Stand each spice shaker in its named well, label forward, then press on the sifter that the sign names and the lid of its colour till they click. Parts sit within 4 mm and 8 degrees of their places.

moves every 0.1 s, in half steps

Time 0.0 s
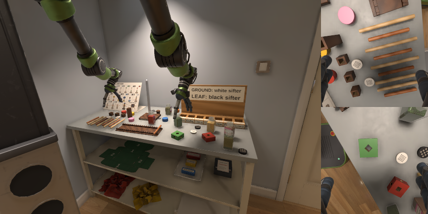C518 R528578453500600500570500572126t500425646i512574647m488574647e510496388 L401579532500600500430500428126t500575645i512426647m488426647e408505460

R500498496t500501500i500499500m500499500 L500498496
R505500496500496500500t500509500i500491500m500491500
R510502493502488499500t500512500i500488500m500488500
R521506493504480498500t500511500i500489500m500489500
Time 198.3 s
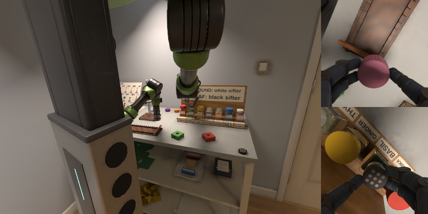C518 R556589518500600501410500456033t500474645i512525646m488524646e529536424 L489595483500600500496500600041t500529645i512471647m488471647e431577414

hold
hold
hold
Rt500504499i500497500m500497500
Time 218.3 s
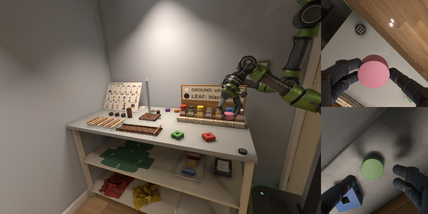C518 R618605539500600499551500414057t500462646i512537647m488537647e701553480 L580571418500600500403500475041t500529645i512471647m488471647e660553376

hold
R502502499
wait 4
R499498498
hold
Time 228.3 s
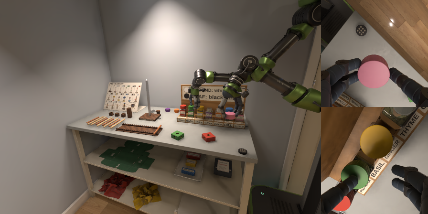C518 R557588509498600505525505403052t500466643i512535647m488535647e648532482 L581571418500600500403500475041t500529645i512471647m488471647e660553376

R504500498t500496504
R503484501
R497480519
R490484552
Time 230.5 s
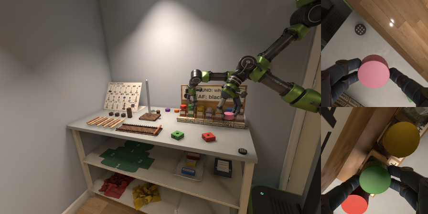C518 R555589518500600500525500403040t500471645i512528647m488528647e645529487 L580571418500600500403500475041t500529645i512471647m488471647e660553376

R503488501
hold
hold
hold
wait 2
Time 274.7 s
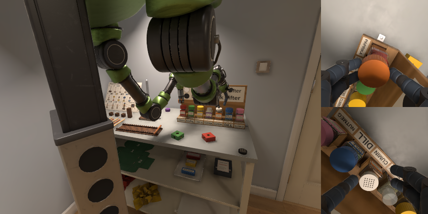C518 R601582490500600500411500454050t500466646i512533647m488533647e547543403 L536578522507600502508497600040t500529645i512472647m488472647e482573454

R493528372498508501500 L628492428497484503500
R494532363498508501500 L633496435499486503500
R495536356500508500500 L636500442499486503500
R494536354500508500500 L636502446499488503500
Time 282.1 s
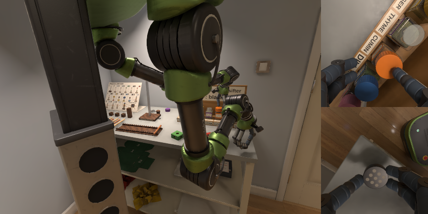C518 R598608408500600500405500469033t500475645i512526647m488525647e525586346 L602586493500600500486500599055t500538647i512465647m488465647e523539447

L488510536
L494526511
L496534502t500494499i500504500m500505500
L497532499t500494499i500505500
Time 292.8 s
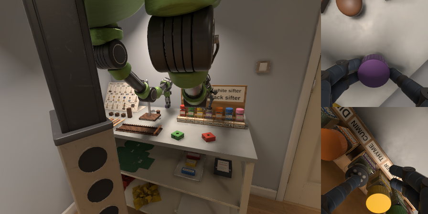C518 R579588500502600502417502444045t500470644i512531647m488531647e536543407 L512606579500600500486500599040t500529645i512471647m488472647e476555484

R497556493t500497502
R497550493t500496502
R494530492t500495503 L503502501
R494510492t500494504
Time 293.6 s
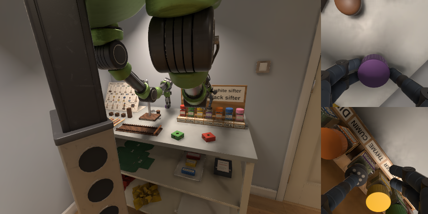C518 R580587500501600500417501444049t500465647i512531647m488531647e537542408 L512607579500600500486500599040t500529645i512471647m488472647e476555484

R546498525t500501499
R525508513t500503499
R509518500t500504499
R501524497t500506499i500495500m500495500
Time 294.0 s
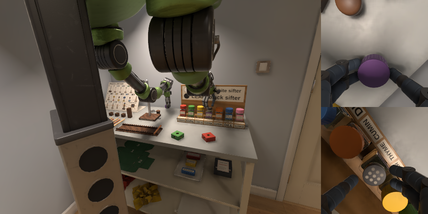C518 R586588504500600500417500444048t500466646i512531647m488531647e541531412 L512606579500600500486500599040t500529645i512471647m488472647e476555483

R500520496t500507499
R498514496t500506500i500495500m500494500
Rt500506500i500495500m500494500
Rt500505500i500495500m500494500
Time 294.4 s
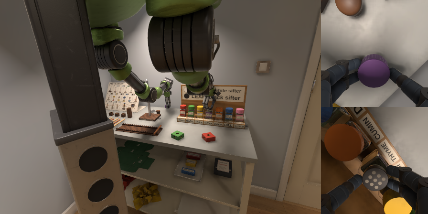C518 R586591504500600500417500444037t500473646i512527647m488526647e541531413 L512606579500600500486500599040t500529645i512471647m488472647e476555483

Rt500501500i500495500m500498500
Rt500504499i500498499m500497499
Rt500507497i500496498m500495498
R499498494t500507498
Rt500507498i500495499
R499494494m500495499
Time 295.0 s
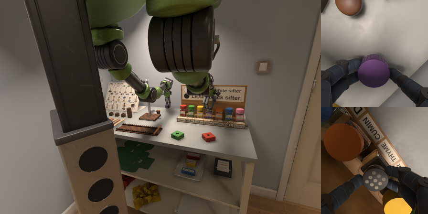C518 R586591504500600500417500444033t500475645i512525646m488524647e541531413 L512606579500600500486500599040t500529645i512471647m488472647e476555483

R498484495
R498474495
R498474495
hold
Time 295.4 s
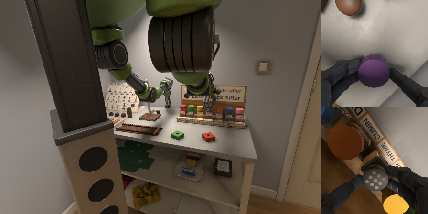C518 R586589504500600500417500444033t500475645i512525647m488525647e541531412 L512606579500600500486500599040t500529645i512471647m488472647e476555483

hold
hold
R502506495 L502488479
R503516497t500505499i500496499m500496499 L506476460
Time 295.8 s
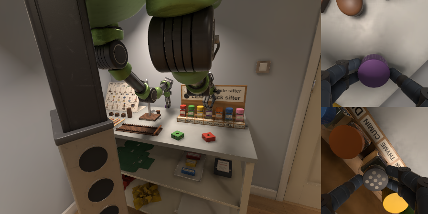C518 R586589504500600500417500444033t500475645i512525647m488525647e541531412 L512606578500600500486500599040t500529645i512471647m488472647e476556483

R503518497t500502500i500499500m500499500 L512462433501498497500
R500510496t500499500i500501500m500501500 L515450415501496497500
R499502494t500498500i500502500m500502500 L520442397503496497500
R499494494t500497500i500503500m500503500 L522436387501496497500
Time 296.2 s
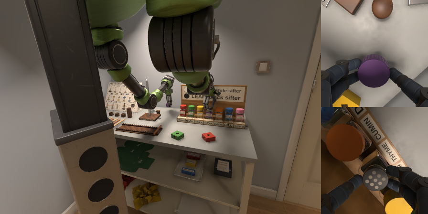C518 R586591504500600500417500444037t500473646i512527647m488526647e541530413 L515598565502600502484499599040t500529645i512471647m488472647e475564475

R499474494t500496500i500505500m500504500 L527434383501496497500
R499454492t500495500m500505500 L531434383501494497500
R500450485 L540436382501494497500
R499460474500502500500 L547438383501494497500
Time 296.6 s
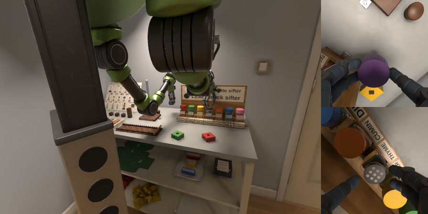C518 R586585504500600500417500444046t500468646i512531647m488531647e541531412 L520587546504600503481498598040t500529645i512472647m488472647e476570464

R500470456500504500500 L557444387499494498500
R501472438500506500500 L569450393
R502472416500506500500 L583460400498494501500
R503470398500508500500 L594468406498494501500
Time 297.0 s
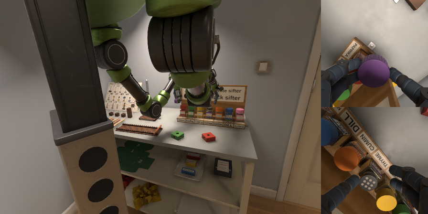C518 R587580494501600501415501447047t500467646i512531647m488532647e540542406 L532580529504600503478498598040t500529645i512472647m488472647e481571458

R505470384500510500500 L604478414498494501500
R506470375498512501500 L612486422496496502500
R504470371498512501500 L619492432497496503500
R503472369498512501500 L621498438497496503500
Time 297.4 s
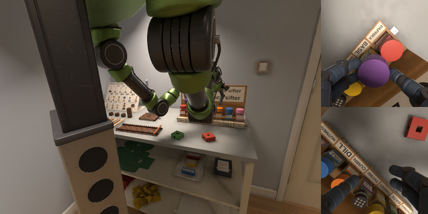C518 R588575474501600501412501452047t500467646i512531647m488532647e539557395 L551578516503600502475499597040t500529645i512472647m488472647e492567455

R505474369498512501500 L624502445
R504476371498512501500 L625504451498496501500
R505482388498510501500 L619506458498498501500
R502492411498508501500 L608504463498498501500
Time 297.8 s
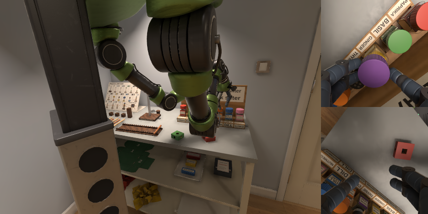C518 R588572454501600501409501458047t500467646i512531647m488532647e539566385 L571579508501600501474499596040t500529645i512472647m488472647e504559453

R503504442498506501500 L592504470498498501500
R501512467 L575504476498498501500
R499514483498502501500 L556504484
R499512492 L540502487
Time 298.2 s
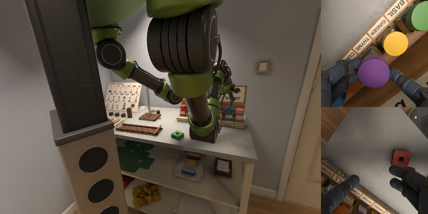C518 R589573448500600500409500460047t500467646i512531647m488532647e538570380 L583580505500600500473500596040t500529645i512472647m488472647e513550452

R498508495 L523500492
R498504496
hold
hold
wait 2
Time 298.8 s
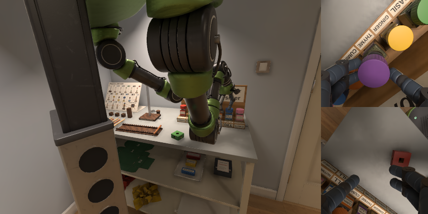C518 R589575447500600500408500460047t500467646i512531647m488532647e538570380 L586580504500600500473500596040t500529645i512472647m488472647e515547452

L497498499
R498500501 L496498502
hold
hold
R498498501 Lt500495499i500506498
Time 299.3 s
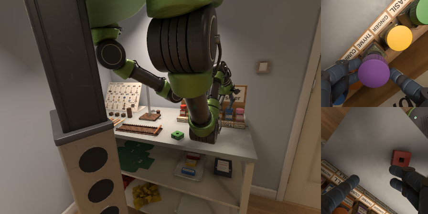C518 R589575448500600500408500460047t500467646i512531647m488532647e538570380 L586580504500600500473500596040t500529645i512472647m488472647e515548452

hold
hold
hold
L497512499
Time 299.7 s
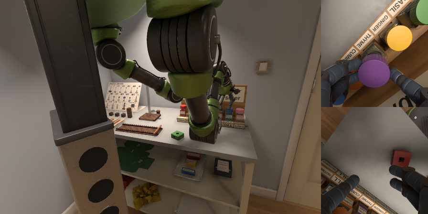C518 R589575448500600500408500460047t500467646i512531647m488532647e538570380 L586580504500600500473500596040t500529645i512472646m488472647e515548452

L497524499
L497532499
L499530498
L499530498
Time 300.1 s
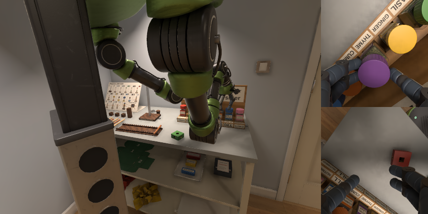C518 R589575448500600500408500460047t500467646i512531647m488532647e538570380 L586585505500600500473500596040t500529645i512472646m488472647e514549452

L498528496
L497520497
L497510497
hold
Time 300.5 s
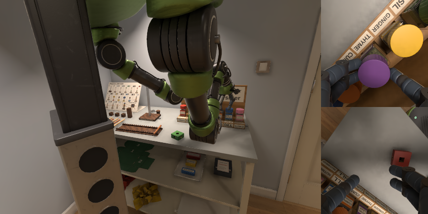C518 R589575448500600500408500460047t500467646i512531647m488532647e538570380 L586589505500600500473500596040t500529645i512472646m488472647e513550451

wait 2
L499508498
L499518498501500497500t500496499i500504499m500504499
L499518498t500499500i500501500m500501500
L497512499t500501500i500499500m500499500
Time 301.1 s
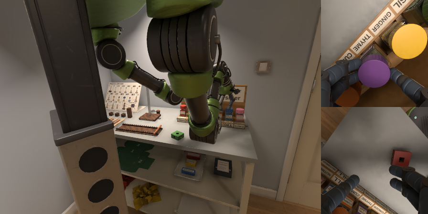C518 R589575448500600500408500460047t500467646i512531647m488532647e538570380 L586590504501600500473500596040t500529645i512472646m488472647e513551451

Lt500502500i500498500m500497500
L497496499t500503500i500497500m500496500
L499474498t500504500i500496500m500495500
L500452491t500504500i500495500m500495500
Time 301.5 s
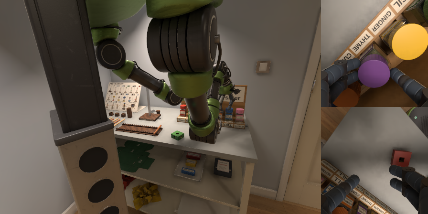C518 R589575448500600500408500460047t500467646i512531647m488532647e538570380 L586591505501600500473500596047t500533645i512469646m488469647e513551451

L508454464
L515474436499500503500t500502500
L514498439
L508512464
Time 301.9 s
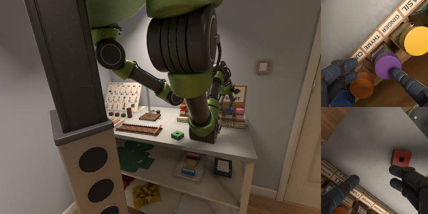C518 R589575448500600500408500460047t500467646i512531647m488532647e538570380 L588585497501600500473500596053t500536645i512465646m488465647e514550448

L501526487
L498536496
L497544499
L497554499t500501501
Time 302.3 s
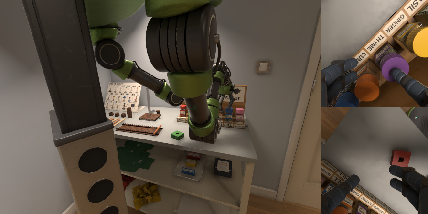C518 R588574448500600500408500460047t500467646i512531647m488532647e538570380 L588587496501600502472498596053t500535644i512465646m488465647e515550447

L497554497
L497548497t500502502
L497530497t500503503
L497510497
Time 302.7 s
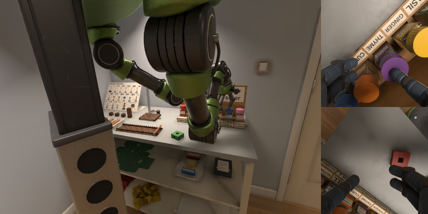C518 R588574447500600500408500460047t500467646i512531647m488532647e538570380 L588588496500600505472495596052t500535643i512465646m488465647e515550446

L497492499t500503504
L495480504
L487482534
L477488561
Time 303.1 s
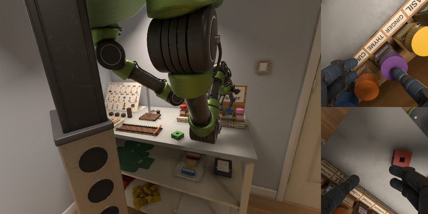C518 R589575448500600500408500460047t500467646i512531647m488532647e538570380 L588586497499600501473499596055t500538647i512465646m488465647e515550448

L478498558t500499499
L485510535
L494524511t500499498
L498536501t500495499i500504500m500504500
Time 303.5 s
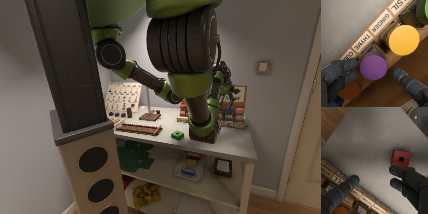C518 R589575448500600500408500460047t500467646i512531647m488532647e538570380 L586586505500600500473500596054t500537646i512465646m488465647e514549452

L498532496t500494499i500505500m500505500
L498520496t500495500m500505500
L499506498t500495500i500505500m500505500
Lt500495500i500505500m500505500
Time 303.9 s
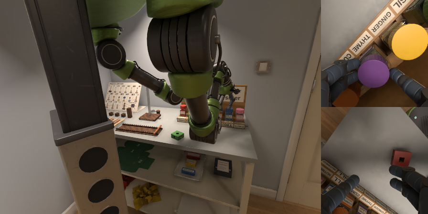C518 R589575448500600500408500460047t500467646i512531647m488532647e538570380 L586592505500600500473500596043t500531646i512470646m488470647e513550451

Lt500495500m500505500
Lt500498500i500501500m500502500
Lt500495499i500503500m500504499
Li500504499
Lt500493498i500505499m500506498
L497496499m500506499
L497486499
L499474498
